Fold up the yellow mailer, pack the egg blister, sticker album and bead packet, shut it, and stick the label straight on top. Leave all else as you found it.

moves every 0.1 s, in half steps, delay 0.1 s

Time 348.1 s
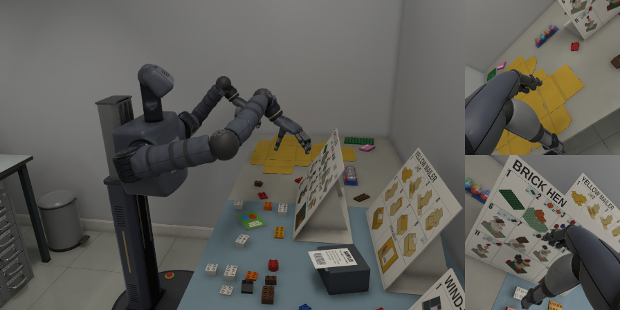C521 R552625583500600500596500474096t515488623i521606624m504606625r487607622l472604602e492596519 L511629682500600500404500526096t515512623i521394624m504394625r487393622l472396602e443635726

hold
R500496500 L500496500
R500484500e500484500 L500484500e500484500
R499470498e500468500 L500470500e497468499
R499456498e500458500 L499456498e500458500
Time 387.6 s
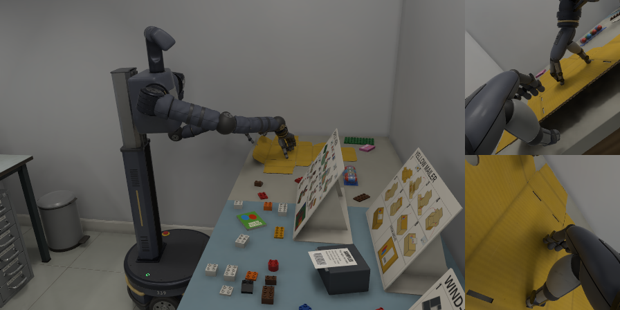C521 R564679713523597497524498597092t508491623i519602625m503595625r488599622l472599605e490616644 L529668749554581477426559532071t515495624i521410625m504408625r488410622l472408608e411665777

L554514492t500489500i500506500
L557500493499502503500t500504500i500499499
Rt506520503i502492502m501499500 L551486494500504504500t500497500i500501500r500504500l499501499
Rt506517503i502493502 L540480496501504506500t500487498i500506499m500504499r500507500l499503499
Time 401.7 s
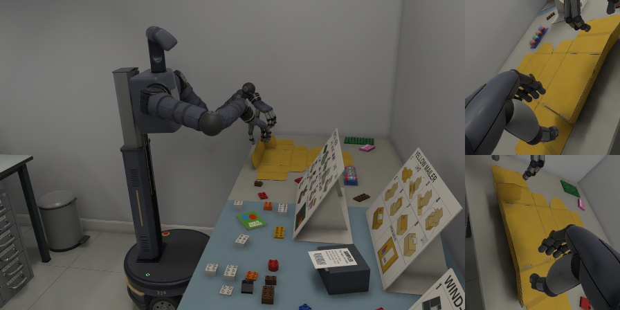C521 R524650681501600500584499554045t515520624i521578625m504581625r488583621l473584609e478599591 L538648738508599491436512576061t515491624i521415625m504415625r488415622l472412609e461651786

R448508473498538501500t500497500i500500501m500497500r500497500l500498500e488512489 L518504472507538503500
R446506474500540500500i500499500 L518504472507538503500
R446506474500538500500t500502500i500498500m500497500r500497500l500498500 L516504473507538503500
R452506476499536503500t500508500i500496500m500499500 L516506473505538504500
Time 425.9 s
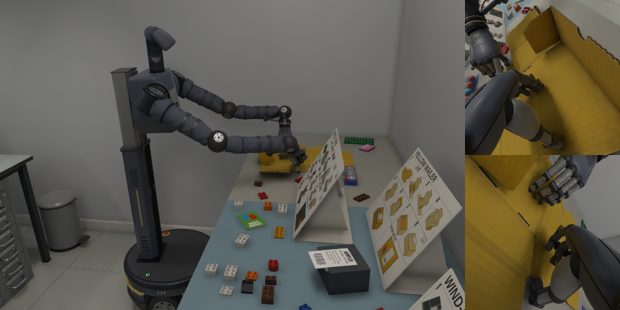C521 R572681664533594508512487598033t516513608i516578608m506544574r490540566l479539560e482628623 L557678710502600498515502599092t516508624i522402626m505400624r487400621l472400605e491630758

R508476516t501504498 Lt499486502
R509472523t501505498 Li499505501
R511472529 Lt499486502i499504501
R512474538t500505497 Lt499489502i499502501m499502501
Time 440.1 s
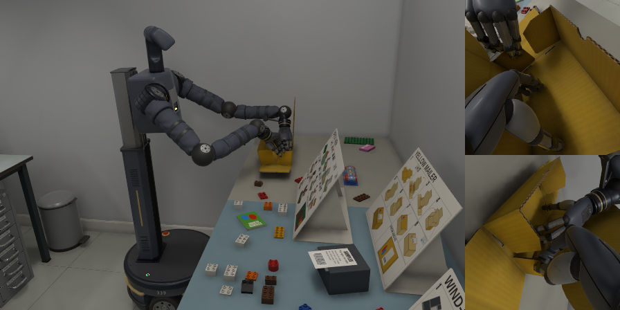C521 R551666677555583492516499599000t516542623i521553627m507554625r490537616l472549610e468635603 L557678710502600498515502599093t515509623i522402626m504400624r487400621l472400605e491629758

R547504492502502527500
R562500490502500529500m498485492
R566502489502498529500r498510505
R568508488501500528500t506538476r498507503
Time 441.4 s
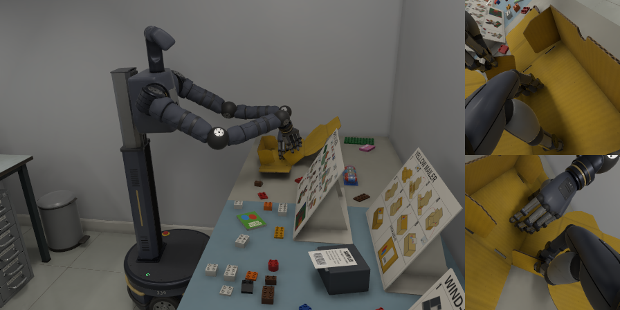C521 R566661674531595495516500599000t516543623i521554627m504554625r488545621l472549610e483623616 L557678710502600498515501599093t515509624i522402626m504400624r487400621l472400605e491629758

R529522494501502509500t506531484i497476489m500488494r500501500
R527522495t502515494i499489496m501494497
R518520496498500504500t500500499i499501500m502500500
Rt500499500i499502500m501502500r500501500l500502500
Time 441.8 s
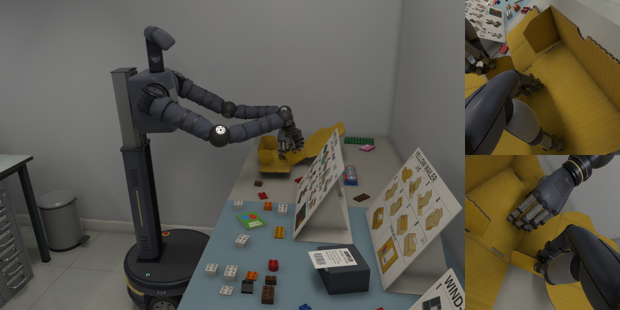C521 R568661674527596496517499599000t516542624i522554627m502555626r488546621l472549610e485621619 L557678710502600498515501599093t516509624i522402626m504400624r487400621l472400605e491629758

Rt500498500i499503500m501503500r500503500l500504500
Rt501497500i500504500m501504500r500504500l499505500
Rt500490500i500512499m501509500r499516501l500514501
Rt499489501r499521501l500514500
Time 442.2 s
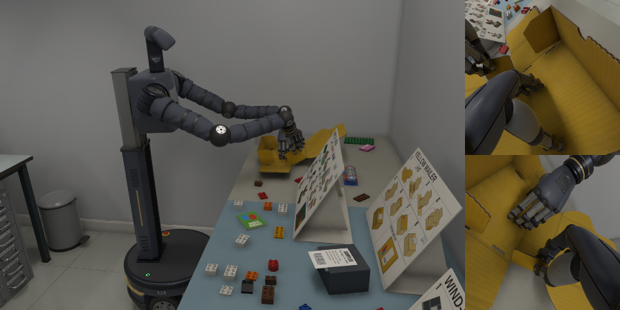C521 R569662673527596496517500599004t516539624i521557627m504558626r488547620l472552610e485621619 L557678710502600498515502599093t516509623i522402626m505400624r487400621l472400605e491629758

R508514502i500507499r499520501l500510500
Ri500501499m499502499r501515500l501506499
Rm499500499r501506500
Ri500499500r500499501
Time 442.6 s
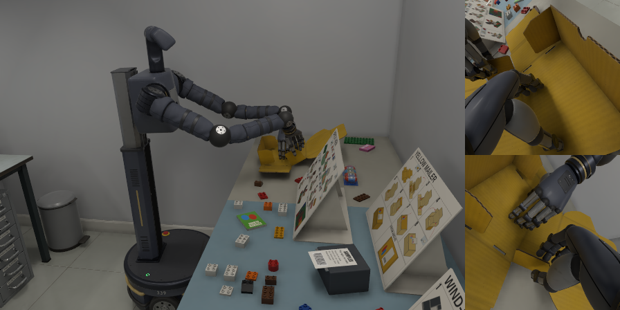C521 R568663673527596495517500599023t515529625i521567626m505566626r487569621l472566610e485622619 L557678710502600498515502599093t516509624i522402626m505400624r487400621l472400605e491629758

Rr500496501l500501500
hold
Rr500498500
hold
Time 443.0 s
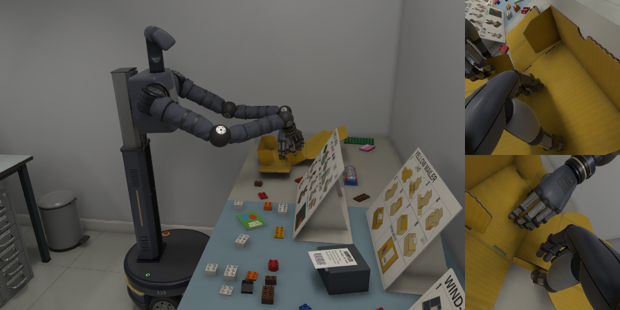C521 R568663674527596495517500599023t515528625i521566626m504566625r488567622l473568609e485622619 L557678710502600498515502599093t516509623i522402626m505400624r487400621l472400605e491629758

Rt500498500i500501500m500501500r500501500l500502500
R506496499t500497500i500503500m500503500r500503500l500503500
R500476500t500499500i500501500m500501501r500501500l500502500
R497464499t500495500i500505500m500505500r500505500l500505500
R494462499t500499500i500501500m500501500r500501500l500501500
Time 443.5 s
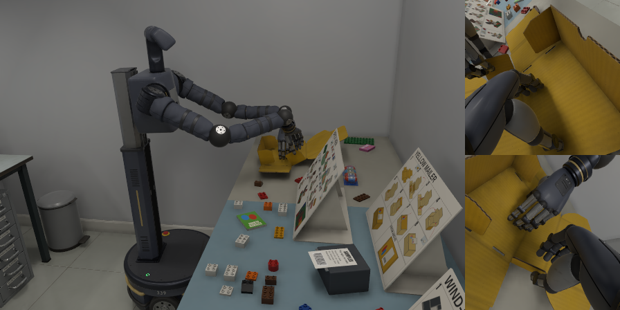C521 R567659674527596495517500599027t515526625i521568626m504568625r488568622l473570609e484621618 L557678710502600498515502599093t516509624i522402626m505400624r487400621l472400605e491629758

R493462497501502502500t500493500i500506500m500506500r500506500l500506500
R491464496504504500500t500499500i500501500m500501500r500501500l500501500
R480474491511508498500t500493500i500507500m500507500r500507500l500507500
R469484488517512497500t500499500i500500499m500501500r500501500l500500499e462522443
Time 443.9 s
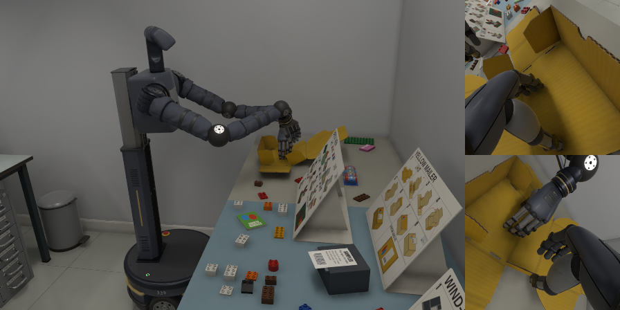C521 R564649673528596496518499598036t515521625i521572626m504572625r488573622l472575609e483619613 L557678710502600498515502599093t516509624i522402626m505400624r487400621l472400605e491629758

R462492484525516494500t500493500i500506500m500507500r500507500l500507500
R458498481528518492500t500499500i500501500m501500500r499500500l500501500
R454502479528520492500t500493500i500507500m500506500r500506500l500506500
R455502481530522491500t500499500i500501500m500501500r500501500l500500499
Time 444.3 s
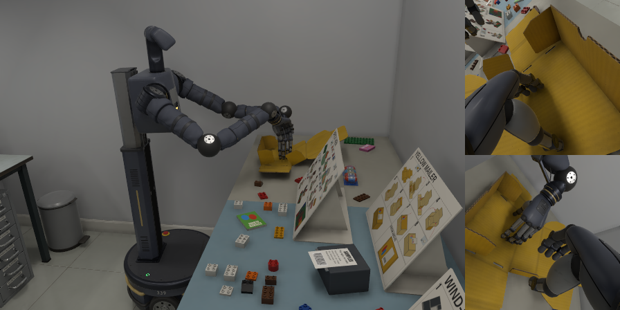C521 R554645670534594508529482594045t515517625i521577625m504577625r487578622l472580609e473626600 L557678710502600498515502599093t516509623i522402626m505400624r487400621l472400605e491629758

R453502482530522491500t500494500i500506500m500507500r500507500l501505500
R453502482530520491500t500499500i500501500m500501500r500501500l500501500
R453506485530520491500t500494500i500506500m500506500r500506500l501504501
R449516489528520488500t501499500i500501500m500501500r500501500l500501500
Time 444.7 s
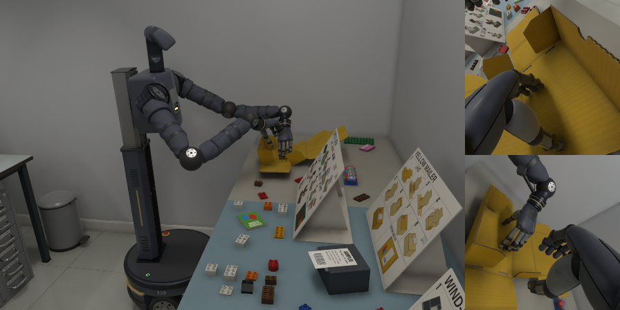C521 R541643667544587522540459582054t514513625i521581625m504582625r487582622l473584609e455635589 L557678710501600498515502599093t516509623i522402626m505400624r487400621l472400605e491629758

R445530499526516481500t501494500i500505500m500505500r500505500l500506500
R441544508524512478500t500498500i500501500m500501500r500501500l500503499
R442552512520510476500t500495500i500504500m500504500r500504500l500505499
R447552517519510477500l500501500
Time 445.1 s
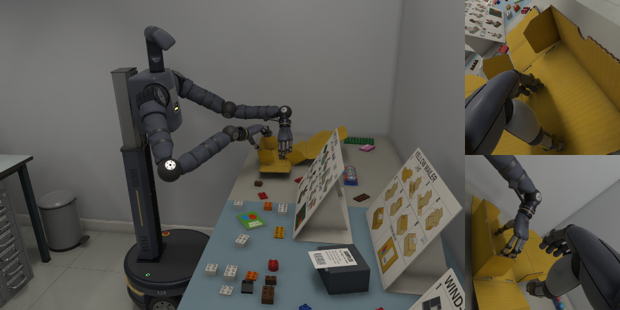C521 R528647666558575532542438567062t515508625i521585625m504585625r487586622l473588609e433644585 L557678710501600498515502599093t516509623i522402626m505400624r487400621l472400605e491629758

R467538511512508485500l500502500
R493522504504504495500
R510510501500500500500
R513508502
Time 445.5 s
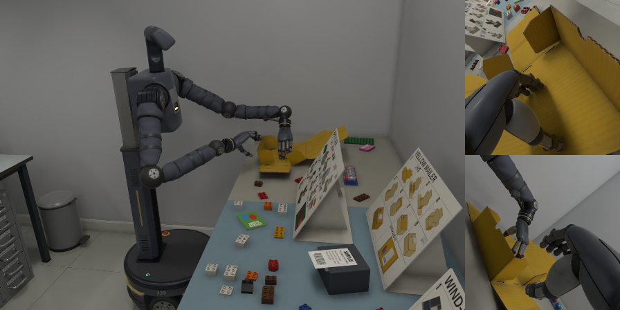C521 R519653669569563535537428558067t515505625i521587625m504588625r487588622l473590609e417650589 L557678710502600498515502599093t516509623i522402626m505400624r487400621l472400605e491629758

hold
hold
hold
R513504502
hold
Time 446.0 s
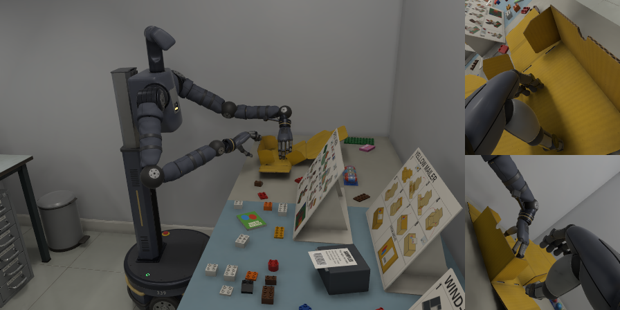C521 R519653669569564535537428558067t515505625i521587625m504588625r487588622l473591609e417650589 L557678710502600498515502599093t516509623i522402626m505400624r487400621l472400605e491629758

hold
R510506501
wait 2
Re489514516
Re482528532
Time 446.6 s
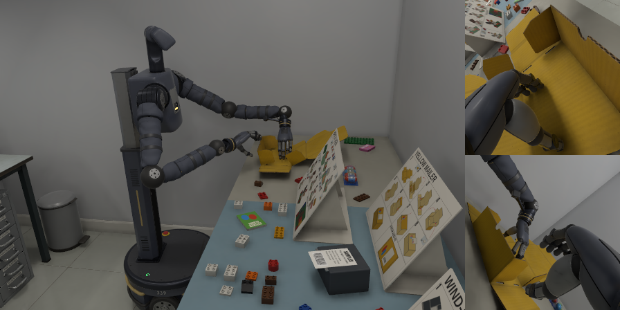C521 R519652669569564535537428559067t515505625i521587625m504588625r487588622l473591609e417651589 L557678710502600498515502599093t516509623i522402626m505400624r487400621l472400605e491629758

Re479532541
Re477534550
Re476536560
Re477536569
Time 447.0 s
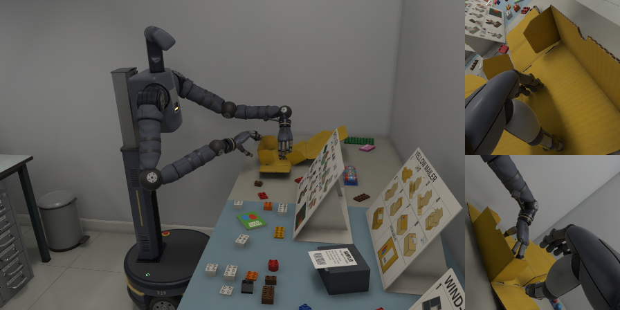C521 R519652669569563535537428558067t515505625i521587625m504588625r487588622l473591609e413657597 L557678710502600498515502599093t516509623i522402626m505400624r487400621l472400605e491629758

Re481530561
hold
hold
hold
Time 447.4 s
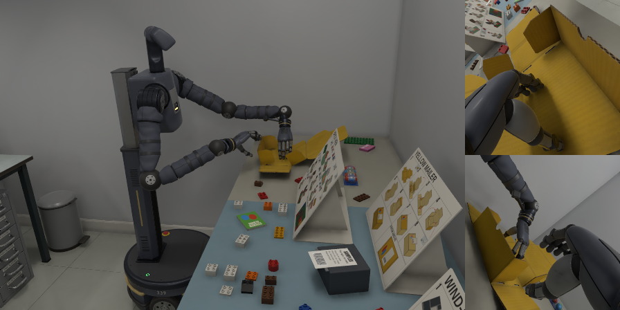C521 R519652669569564535537428558067t515505625i521587625m504588625r487588622l473591609e410662609 L557678710502600498515502599093t516509623i522402626m505400624r487400621l472400605e491629758

R514528492503504501500e489498497
R516550483504506500500e482494490
R518562480506508499500e485490479
R518564480507508500500
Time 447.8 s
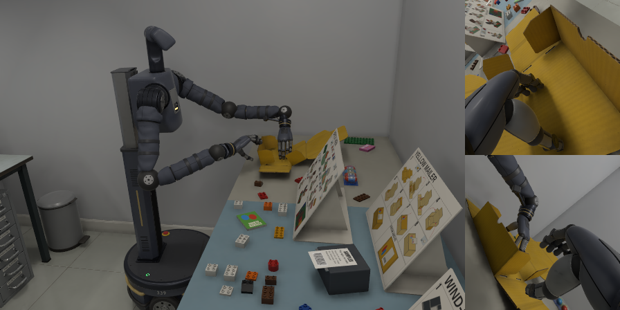C521 R520658667570562535538426556067t515505625i521588625m504588625r487588622l473591609e408662608 L557678710502600498515502599093t516509623i522402626m505400624r487400621l472400605e491629758

R518562480506510501500
R520558478504508500500
R533540484503506501500
R548520489
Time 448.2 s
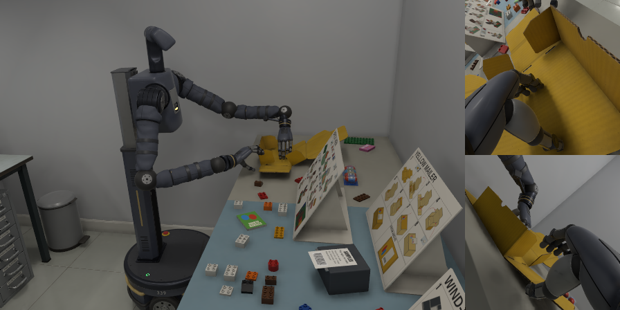C521 R522670662573560533540423550067t515505625i521588625m504588625r487588622l473591609e406659603 L557678710502600498515502599093t516509623i522402626m505400624r487400621l472400605e491629758

R555508494
R552504496498496501500
R537488503496490500500
R521472511493486497500
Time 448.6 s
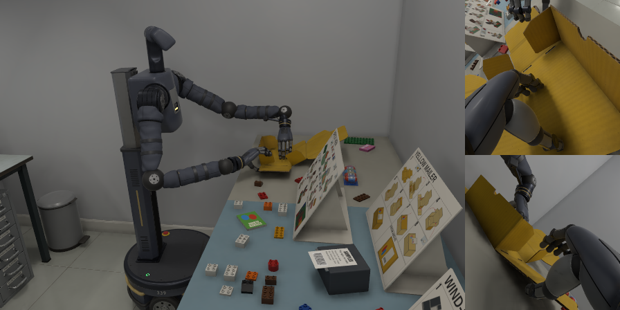C521 R531669661573560533539424551068t515505625i521588625m504588625r487588622l473591609e414661604 L557678710502600498515502599093t516509623i522402626m505400624r487400621l472400605e491629758

R511470517490478495500
R508474521487472494500i500499500r500498500l500497500
R508480521484472493500t500505500i500497500m500498500r500494500l500494500
R509484523482474494500t500513500i499493500m500496500
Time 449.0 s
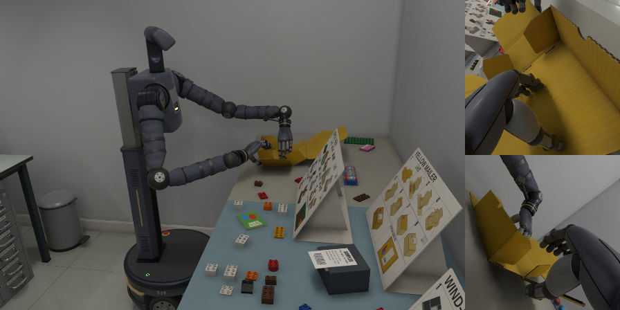C521 R531662665569560540526427563068t516505625i521587625m504588625r487587622l473588609e421658600 L557678710502600498515502599093t516509623i522402626m505400624r487400621l472400605e491629758

R509492525475480497500t501523498i499488499m500493499
R508500524469486500500t501523497i499489499m500494499
R508506524468490501500t499493499i500505500m500502500r500504500l500503501
R508506524467490499500t499486501i501507501m500502501r500501500l500501500
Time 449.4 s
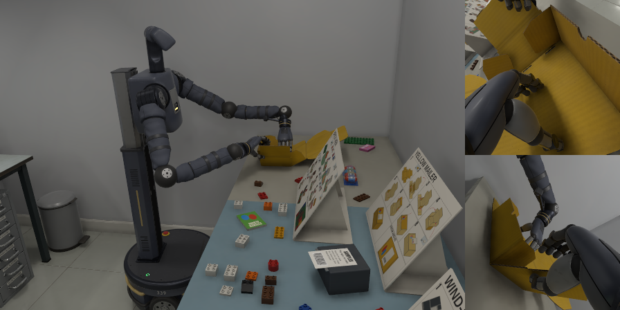C521 R530660670566566537515441579039t515524623i520575625m504581625r487583622l473585609e429653594 L557678710502600498515502599093t516509623i522402626m505400624r487400621l472400605e491629758

R509504525465492500500t500481501i501508501m500503501r500502500l500501500
R510502531466494502500t500492500i500501500m500499500r500498500
R514496545469496503500i500499500l500499500
R518492559472500503500t500498500i500497500m500497500r500497500l500497500
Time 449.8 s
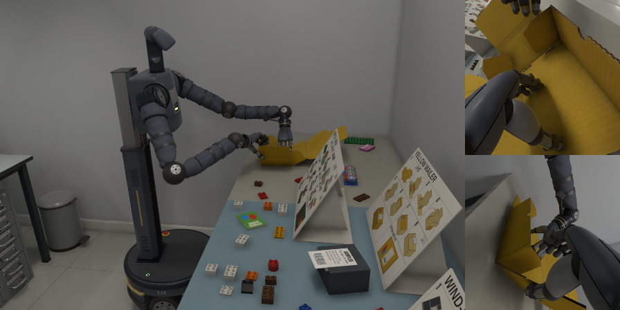C521 R530660676564573523510462592065t515503624i521583626m504584625r487584622l472587609e438650594 L557678710502600498515502599093t516509623i522402626m505400624r487400621l472400605e491629758

R521494565473504502500t501510501i500497500m500498500r500495500l500494500
R522500562476506503500t502524499i500491499m500495499l500496500
R517504539t503538495i500486498m500493498
R512506511
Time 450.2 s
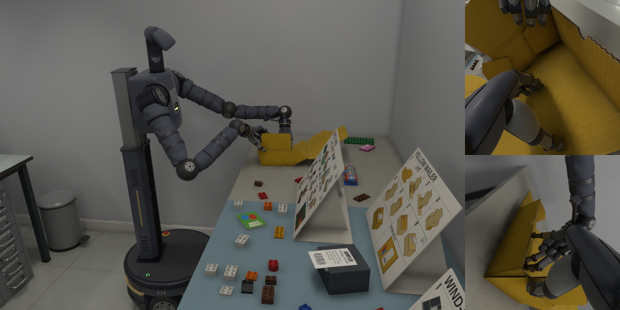C521 R532658688564577507513480597051t515512625i521577625m504580625r487579622l473581609e450652606 L557678710502600498515502599093t516509623i522402626m505400624r487400621l472400605e491629758

R503500482509494499500t499495500i500508501m500504501r500504500l500504500
R497496462520490497500i500510501m500504501r500502500l500501500
R497496443527490498500t499475502i500513501m500507502r500505500l500504500
R497496434529490498500t500487500i500503500m500501500r500499500l500499500
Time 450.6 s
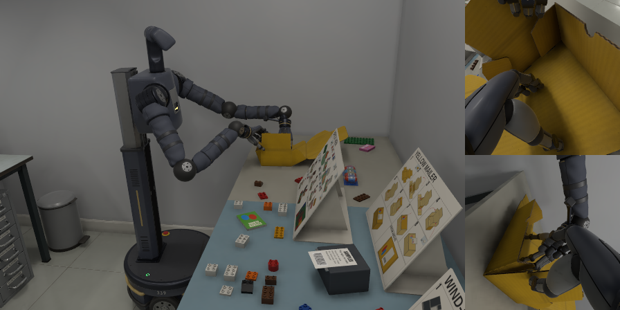C521 R531656683565575516509472596050t514515624i521579625m504580625r487581622l473583609e448651602 L557678710502600498515502599093t516509623i522402626m505400624r487400621l472400605e491629758

R497498431528490497500t500488499i500505500m500504500r500504500l500503500e447474434
R497500434524494497500t500497500i500505500m500505500r500505500l500505500
R485488448518498503500t500501500l500505500
R470474467511500510500i500504500m500504500r500504500l500504499
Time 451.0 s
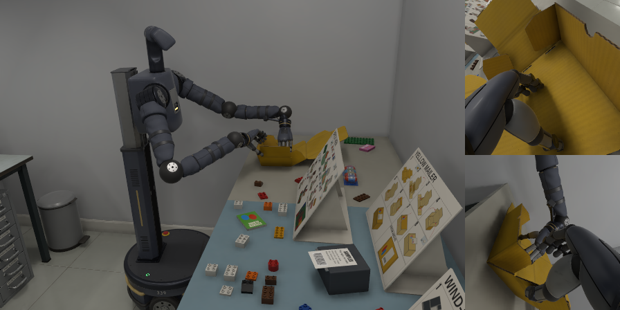C521 R527653669565568533503454589068t515502624i521585625m504585625r487586622l472588609e436646588 L557678710502600498515502599093t516509623i522402626m505400624r487400621l472400605e491629758

R464466492502502515500
R466466509496504517500
R484480512495504510500
hold
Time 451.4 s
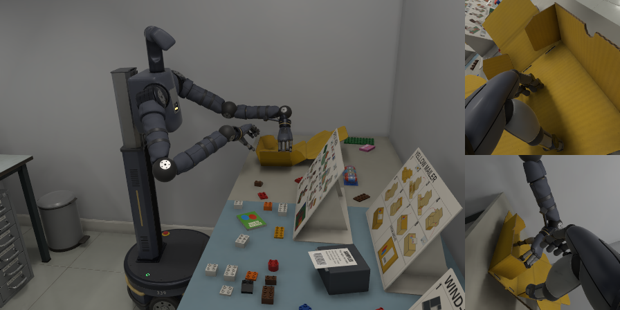C521 R517645668560573533508453588068t515505624i521588625m504588625r487589622l473587610e432641582 L557678710502600498515502599093t516509623i522402626m505400624r487400621l472400605e491629758

R510504501499500503500
R512506500
hold
R514506500499500503500t500499500i500501500m500501500r500501500 L498556508
